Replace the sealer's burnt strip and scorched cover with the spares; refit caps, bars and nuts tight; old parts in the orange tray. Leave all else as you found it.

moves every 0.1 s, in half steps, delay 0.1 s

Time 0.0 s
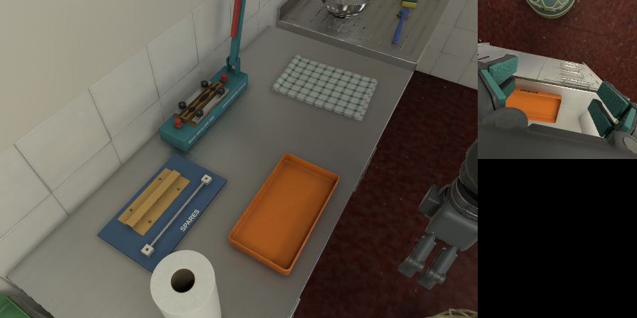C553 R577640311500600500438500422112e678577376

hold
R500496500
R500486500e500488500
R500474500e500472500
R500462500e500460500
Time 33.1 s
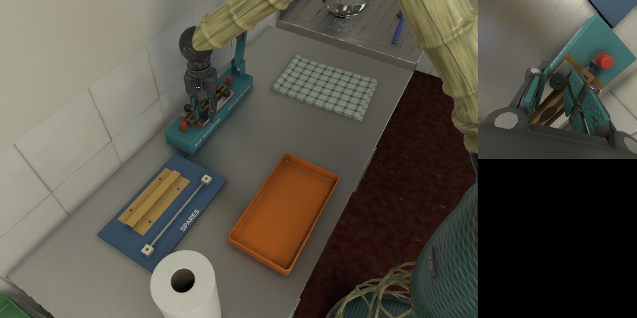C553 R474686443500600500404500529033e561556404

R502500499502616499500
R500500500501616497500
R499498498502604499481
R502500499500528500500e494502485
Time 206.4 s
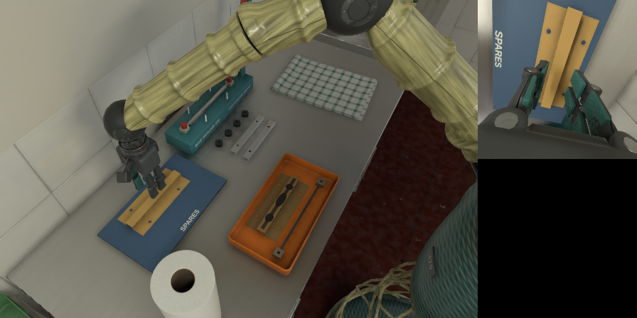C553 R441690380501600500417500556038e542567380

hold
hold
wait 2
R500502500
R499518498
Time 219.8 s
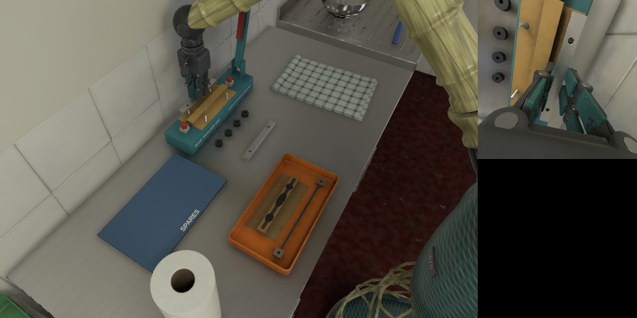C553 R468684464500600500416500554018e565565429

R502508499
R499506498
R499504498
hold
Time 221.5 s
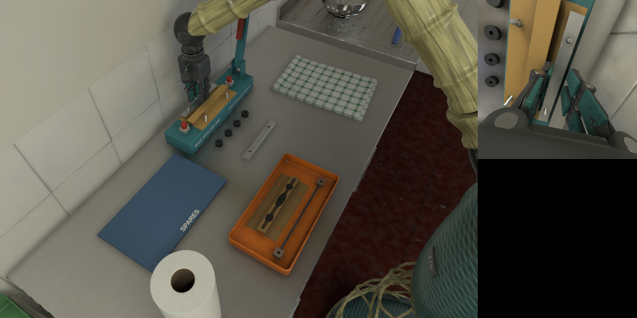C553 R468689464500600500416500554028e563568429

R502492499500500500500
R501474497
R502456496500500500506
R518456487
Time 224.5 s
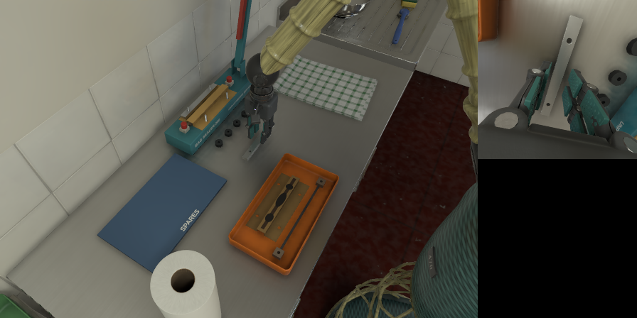C553 R515701433500600500416500554030e582545416

hold
R500500500
R500500500500500500483
hold
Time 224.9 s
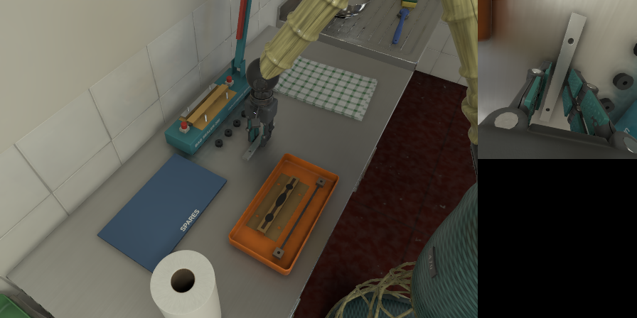C553 R515703433500600500416500554030e581547417

hold
hold
hold
hold
R499486498e511494503
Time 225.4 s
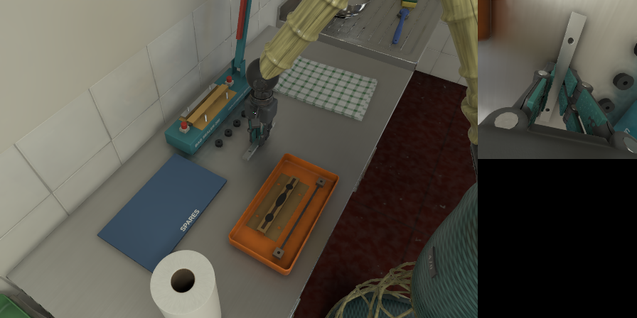C553 R515703433500600500416500554018e581547417

R499470498e522486499
R500450500e534476491
R500436500e542472489
R493424504e545472490
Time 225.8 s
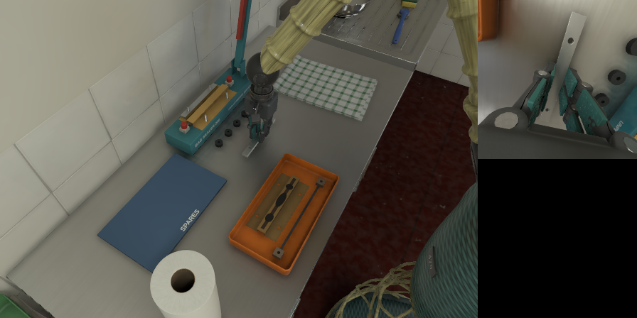C553 R515697433500600500416500554018e585544416

R484426509e537478492
R469442518e519492501
R453460530e497508511
R436480542e474522520
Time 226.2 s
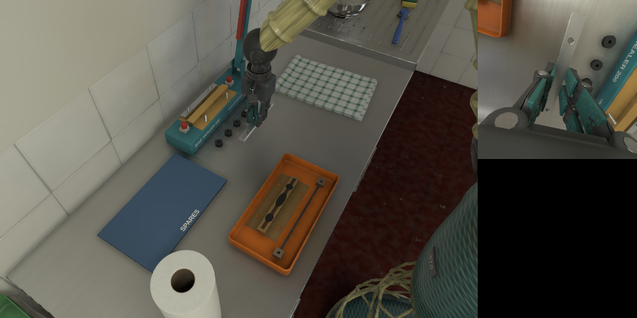C553 R512682436500600500416500554018e593539415

R425492551e459532524
R421500551e451538527
R423502550e452540526
R433502544e458538522
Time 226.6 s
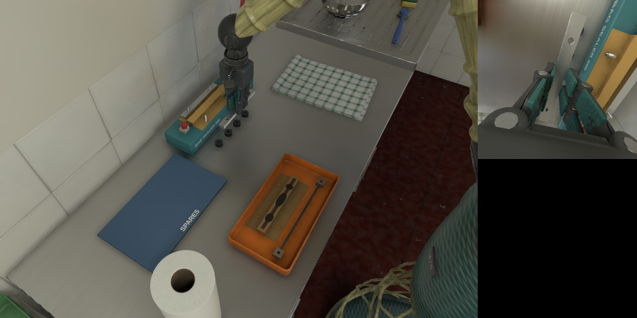C553 R497679446501600499416501554018e585546420

R445502537e463534517
R458504527e470526513
R471508517e480520509
R486504508
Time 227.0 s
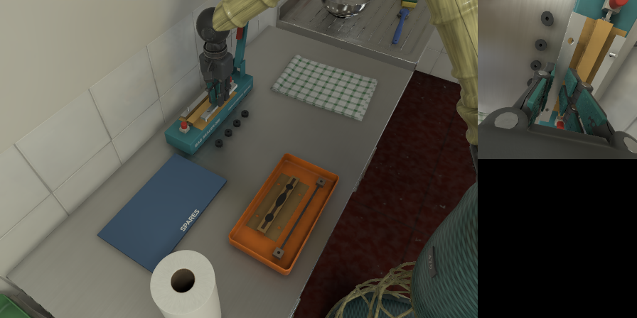C553 R484680454501600499416501554018e577553424

hold
hold
hold
R499500498
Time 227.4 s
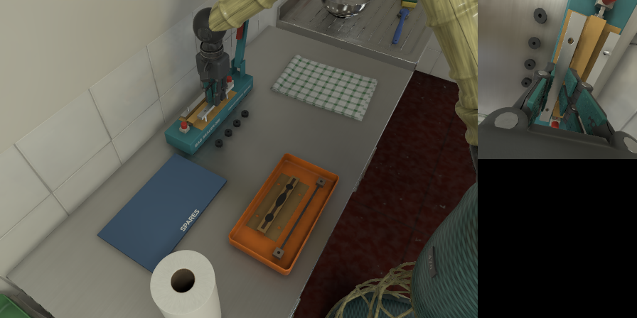C553 R482681455500600500416500554018e575555425

R499502498
R501504497
R501506497
R502508499
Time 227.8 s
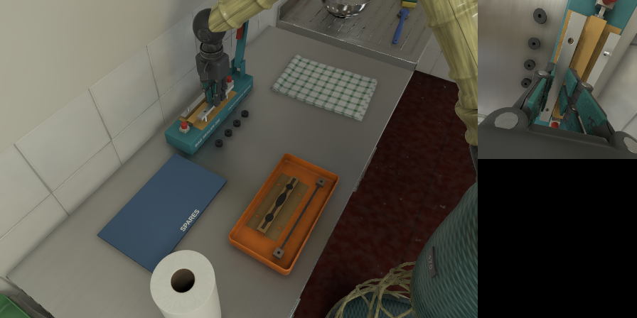C553 R482682455500600500416500554018e575555425

R500508500
R500508500
R499508498
R501508497
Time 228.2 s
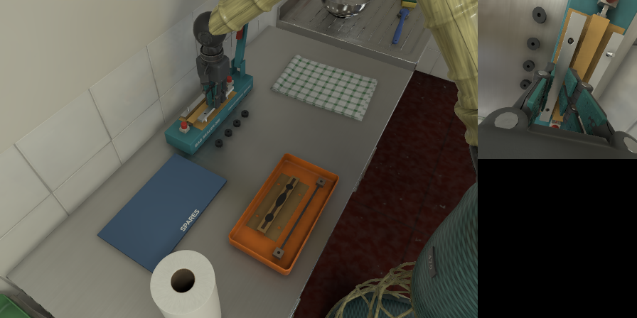C553 R482684455500600500416500554018e574556425

R501508497
R502506499
R500504500
hold
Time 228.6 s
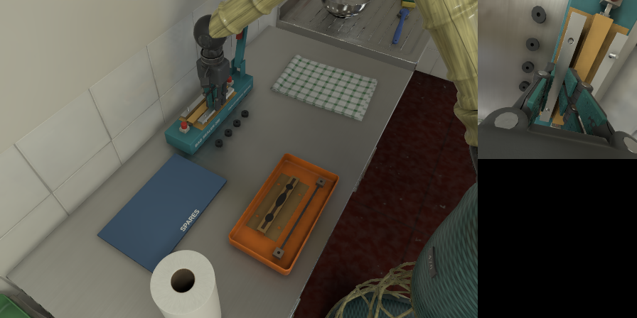C553 R482686455500600500416500554018e573556425

hold
hold
R502504499
R503510498
R501512497
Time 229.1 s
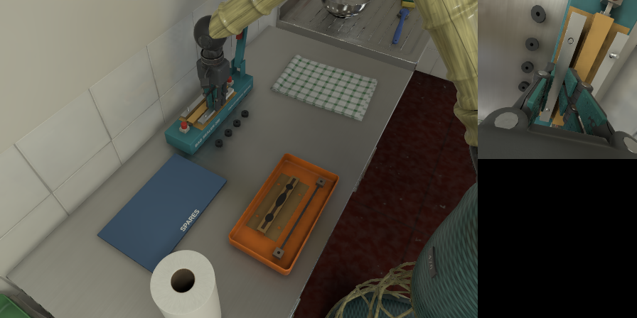C553 R482686455500600500416500554018e573557425

R501510497
R501506497
R502508499500500500510
hold
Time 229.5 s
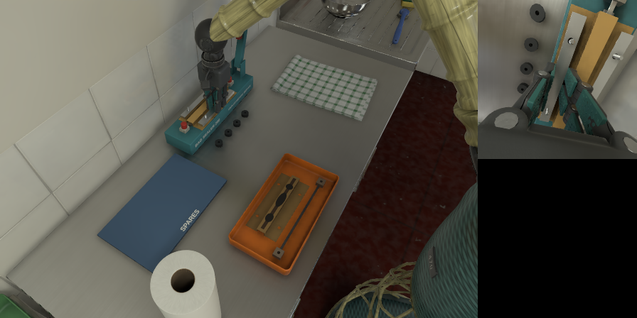C553 R482688455499600500416499554018e572557425

R502506499499500498506
R500506500
R500500500
R502482499
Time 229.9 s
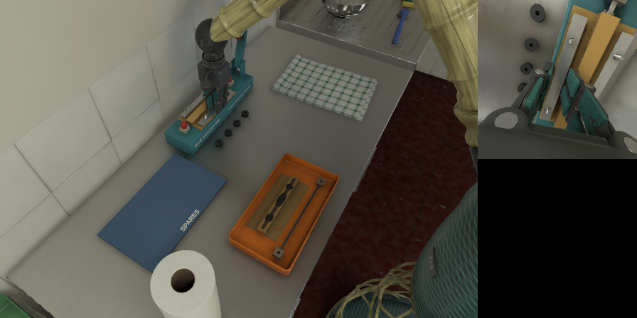C553 R483688455499600500416499554024e573557425

R501462495499492498511e519486501
R501456478500468500500e528484509
R503468461500442500500e532490519
R504484447500420500500e531498528
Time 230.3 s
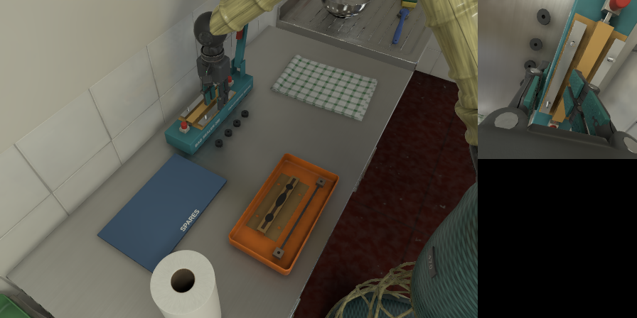C553 R483681452500600500408500539035e578554427

R501494439500404500500e528506537
R503498438499400498500e523512540
R503502438499398498500e518518543
R502514441498400501500e512524544
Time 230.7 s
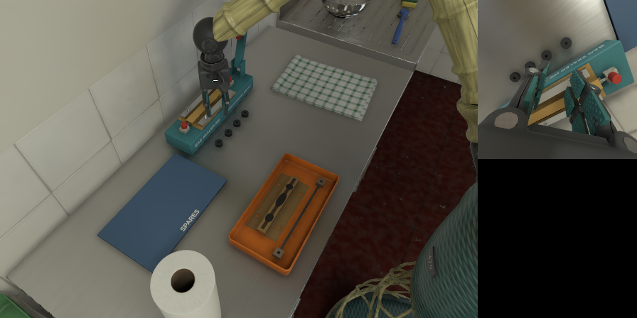C553 R483680441500600501402500479035e582555432

R501526446498404501500e505532544
R502542464499426498500e493536536
R502552483499452498500
R500548493498476501500
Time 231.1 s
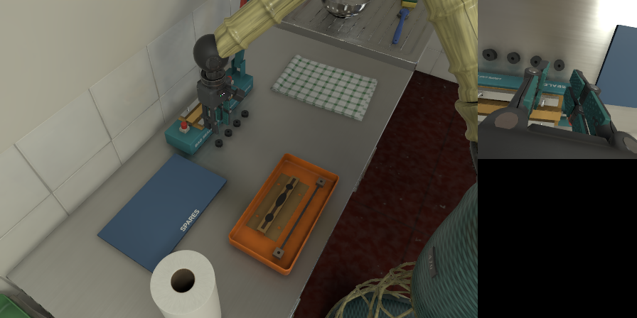C553 R484687430500600501441501420035e582563442

R502536499
R500518500
R499506498500500500500
hold
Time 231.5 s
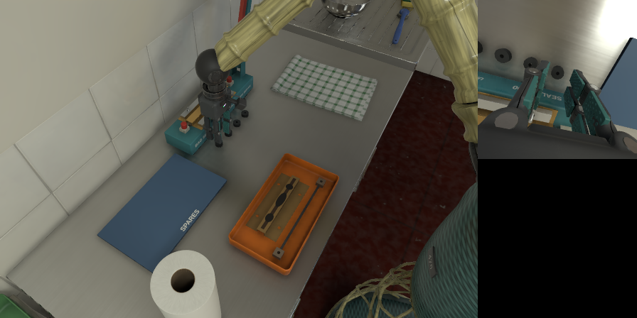C553 R484693429500600500446500416035e580565443

hold
R503510501
R503522501
R500532500
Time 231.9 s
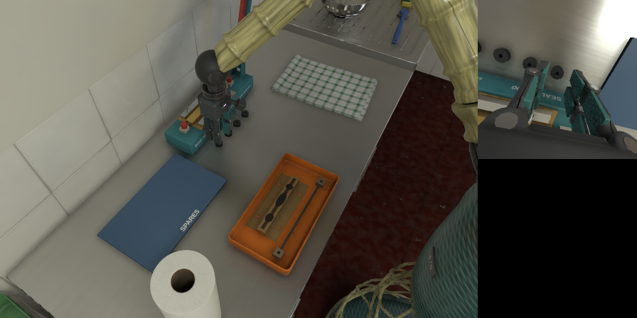C553 R484694429500600500446500416035e579566443

R499536498
R499532498e487516505
R502524499
R502512499
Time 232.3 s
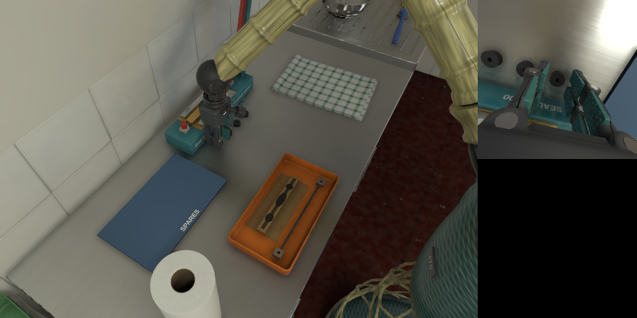C553 R484701429500600500446500416035e576569443

hold
hold
R500500500500500500479
hold
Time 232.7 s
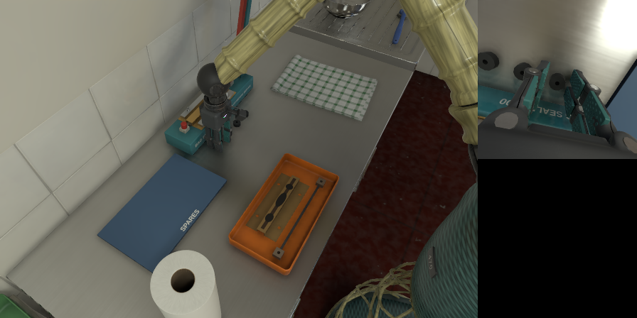C553 R484703429500600500446500416035e575569443

hold
hold
hold
hold
R499484498
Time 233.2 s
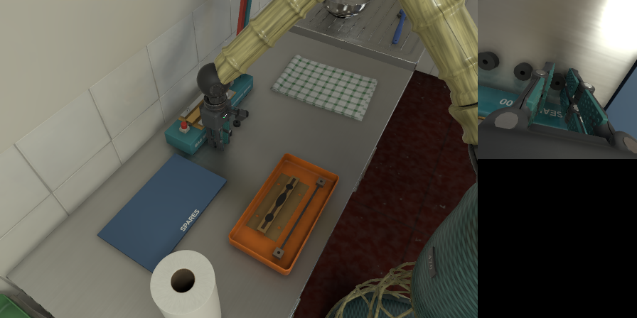C553 R484703430500600500446500416022e575570443

R499468498500498500500
R502456499500482500500
R502454499500462500500
R500456500500436500500e533512536
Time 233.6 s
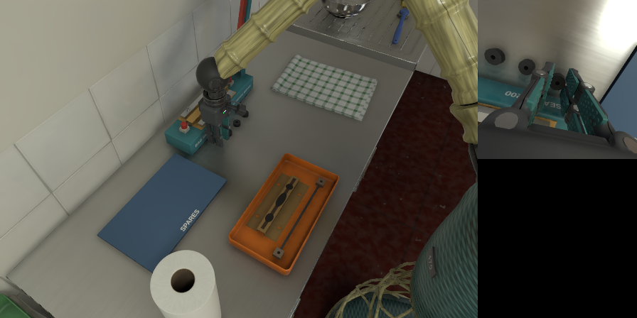C553 R484698429500600500451500413022e578568444

R499456498500414500500e535522549
R500456500500406500500e533526548
R498454501499404498500e530526543
R492458507499402498500e524532541
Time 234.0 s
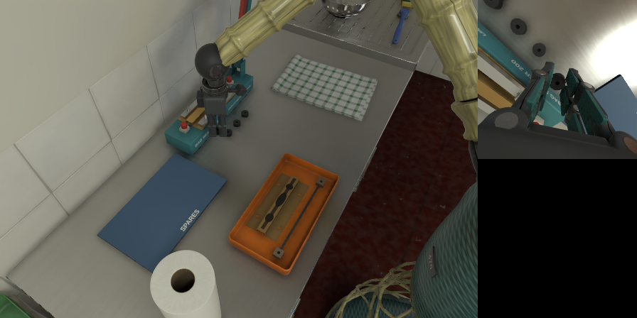C553 R484688429500600500507500400022e585571453

R486464515500398500500e517538541
R481476527500398500500e509542539
R478488534500402500500e500544532
R472496535498408501500e495544526
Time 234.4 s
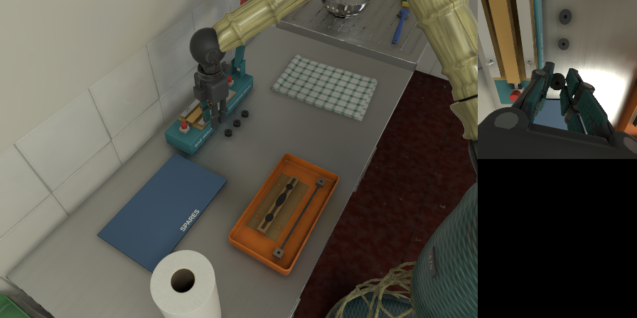C553 R481680433500600500573500432022e589579461

R472502535500420500500e492542521
R475506533500446500500e489530513
R481510527500476500500e490520506
R489508513501494502500
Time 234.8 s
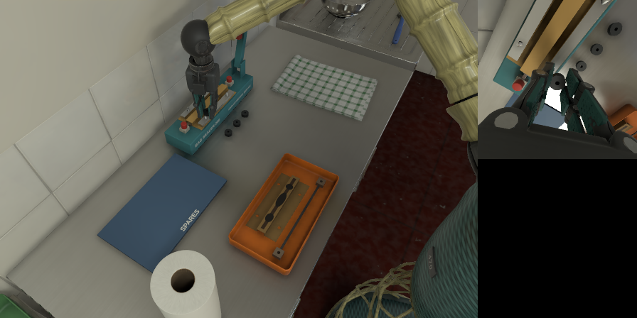C553 R476680441500600500598500482022e587587466

hold
R501498497500500500500
R501498497
hold
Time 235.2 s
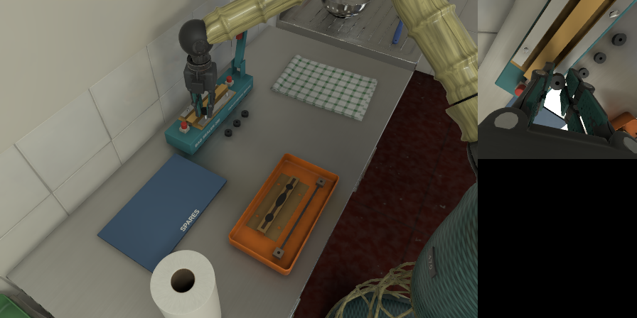C553 R474681443500600500599500485022e587589466

R499502498
R499504498
R499506498
R500508500
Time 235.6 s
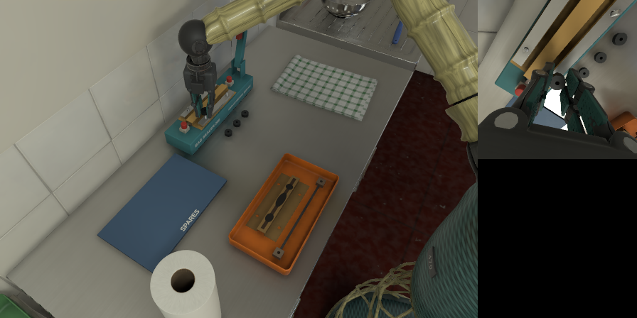C553 R474682443500600500599500485022e586589466

R500506500
R501504497
R502502496
R502502499
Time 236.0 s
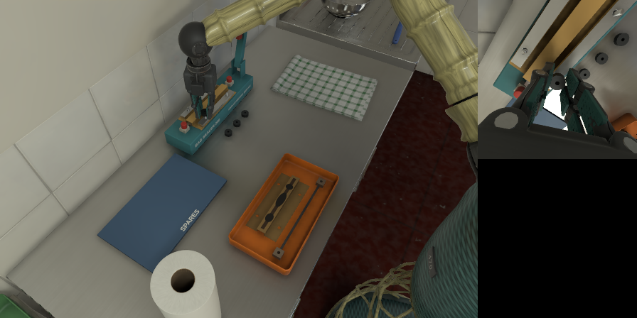C553 R474683443500600500599500485022e586589466

hold
R498500501
R499504498
R501506497
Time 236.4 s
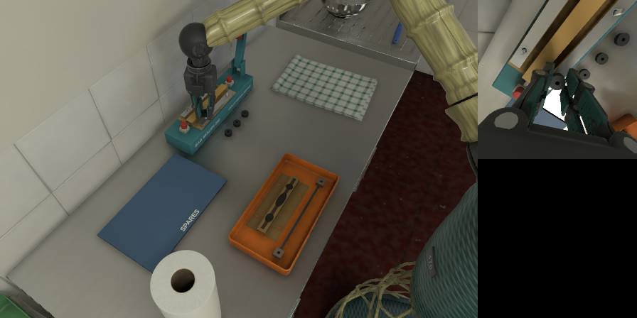C553 R474684443500600500599500485022e586589466

R501508497
R502506499
R500506500
R499506498
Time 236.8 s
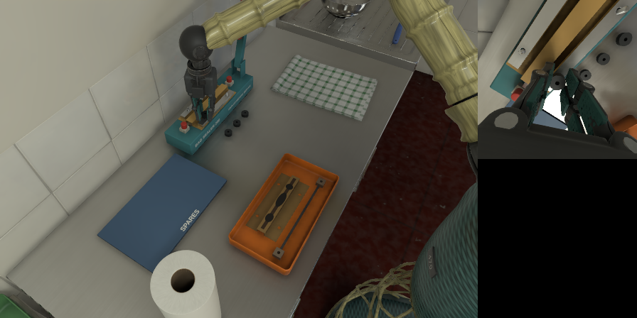C553 R474685443500600500599500485022e585590466

R499498498
hold
hold
hold
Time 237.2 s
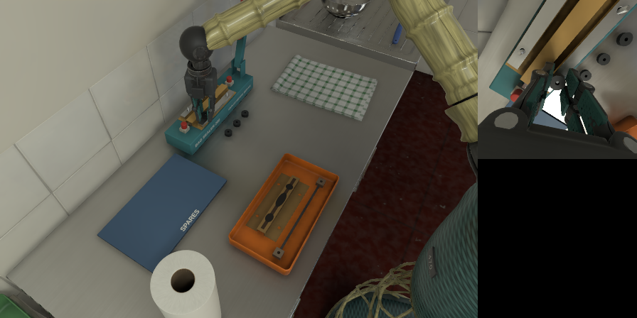C553 R474686443500600500599500485022e585590466

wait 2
R499500498500544500500
R499500498502588499500
R499500498502606499500e491466473
R499500498502610499500
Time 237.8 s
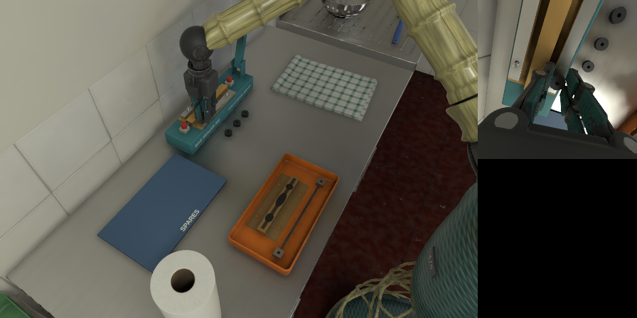C553 R474686443500600500578500438022e584585462

R499500498502612499500e489462465
R499500498502612499500
R499500498502610499500
R499500498502610499500e483458455
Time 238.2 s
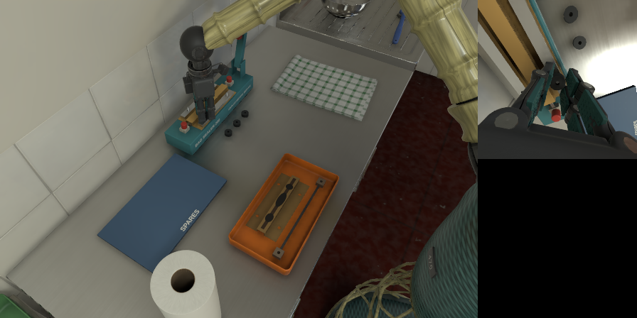C553 R474686443500600499517499401022e582579457

R499500498502612499500
R499500498502612499500e479458445
R499500498502612499500
R499500498502612499500e474462436
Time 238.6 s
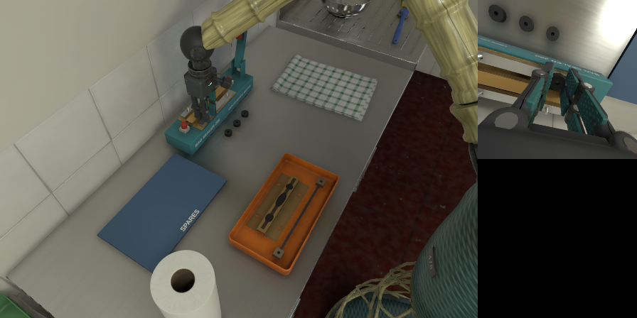C553 R474686443500600499438499421022e579570446

R499500498503610498500
R499500498502610499500e469466430
R499500498502612499500
R499500498502610499500e466474425
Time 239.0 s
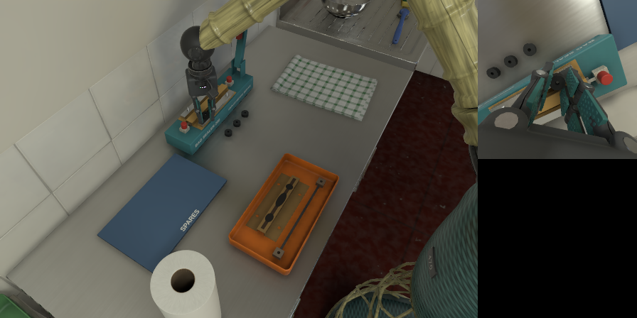C553 R474686442499600499400499504022e572560428

R499500498503610498500
R499500498502610496500e464484422
R499500498501610497500
R500500500502606499500
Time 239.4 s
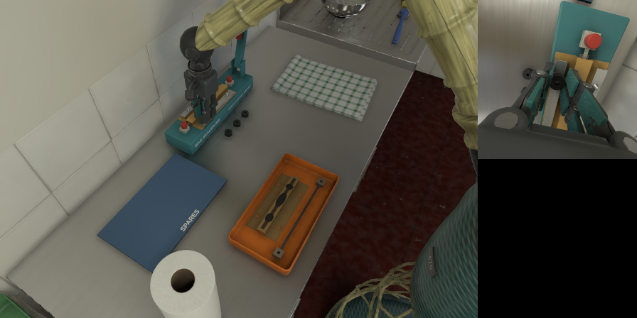C553 R474686442500600500428500569022e566557416

R500500500502568499500
R499500498502526499500
hold
hold
